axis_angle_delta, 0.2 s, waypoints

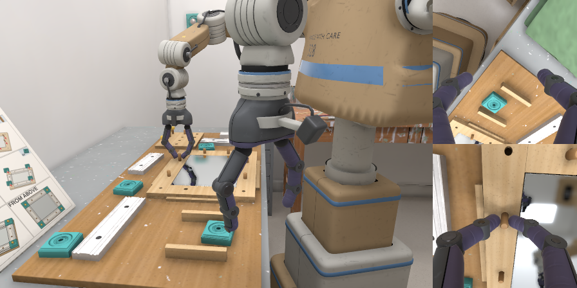R 446 -225 53, 0 0 -100, -96 29 0, 11, tips 0 -15 145, 0 13 146. L 356 349 170, 0 0 -100, 91 41 0, 80, tips 0 48 146, 0 -48 146. Base. Camera 465 691 374, -14 -94 -30, -99 16 -3

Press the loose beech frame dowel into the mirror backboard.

right position: 0.1 0.0 0.8; rotation: 0.76 -0.65 0.05 0.1; gripper: 1.2; thumb: 0.0 0.0 0.0; index: 0.0 0.1 0.0
left position: 0.0 0.0 0.0; gripper: 8.0; thumb: 0.0 0.0 0.0; index: 0.0 0.0 0.0
